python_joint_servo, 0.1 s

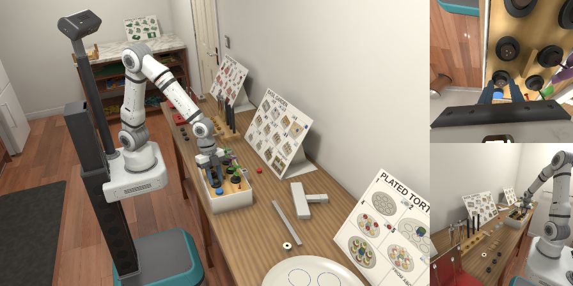R joints 49 14 125 -16 29 43, 337 -365 109, 5 -26 -96, 98 20 0, 33. Torso joints 511. Base. Camera 87 -1404 920, 21 83 -51, 95 -30 -10
arm.servo_j([0.858, 0.249, 2.177, -0.278, 0.499, 0.744])
arm.gripper.move(0.033)
torso.move(0.511)
base.move(0.000, 0.000, 0.000)

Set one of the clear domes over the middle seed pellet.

arm.servo_j([0.858, 0.234, 2.172, -0.268, 0.520, 0.733])
